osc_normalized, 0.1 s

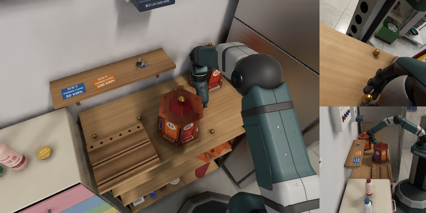R 242 -506 45, -2 -23 -97, -23 95 -22, 11, tips 15 36 124, 24 61 125, 7 61 125. Base. Camera 317 54 730, 13 -58 -80, -98 -20 -1

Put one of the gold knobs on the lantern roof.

[-0.018, 0.031, 0.125, 0.000, 0.000, 0.000, 1.00, 0.000, 0.000, 0.000, 0.000, 0.000, 0.000, 0.000, 0.000, 0.000, 0.000, 0.000, 0.000]
